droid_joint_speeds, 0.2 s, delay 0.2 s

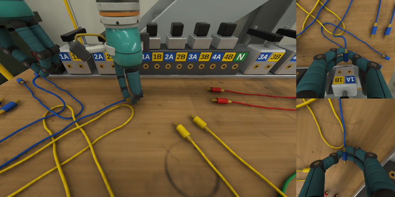R joints 92 25 -84 94 85 -78 62, 391 42 27, -1 0 -100, 90 43 -1, 6, tips 0 -15 145, 12 8 145, -12 10 146. L joints 90 73 -87 112 94 -75 -39, 420 247 85, -1 0 -100, 11 99 0, 6, tips 0 13 144, 12 -9 146, -12 -11 146. Torso joints 482. Base. Head 0 43. Camera 191 0 203, 73 0 -68, 0 -100 0

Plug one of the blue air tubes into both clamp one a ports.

[0.04, 0.02, 0.04, 0.03, 0.04, -0.04, 0.01, 1.00, 0.000, 0.000, 0.000, 0.000, 0.000, 0.000, 0.000, 0.000, 0.000, 0.00, 0.00, 0.00, 0.00, 0.00, 0.00, 0.00, 1.00, 0.000, 0.000, 0.000, 0.000, 0.000, 0.000, 0.000, 0.000, 0.000, 0.000, 0.000, 0.000, 0.00, 0.00, 0.00]
